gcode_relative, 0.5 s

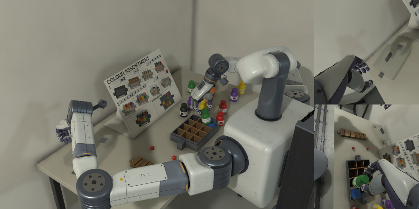R 449 -182 931, -13 -18 -98, 49 85 -22, 21, tips 15 28 124, 24 65 125, 6 63 125, -10 42 56, -22 41 51. L 616 370 971, 0 0 -100, -100 0 0, 30, tips 15 -24 124, 21 -69 126, 4 -69 125, -12 -70 122, -28 -72 109. Base. Camera -392 857 1833, 62 -56 -55, -68 -73 -2

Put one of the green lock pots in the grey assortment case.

T1 G91 G1 X-0.1 Y0.5 Z-2.9 A-0.1 B0.0 C0.0 S6.7
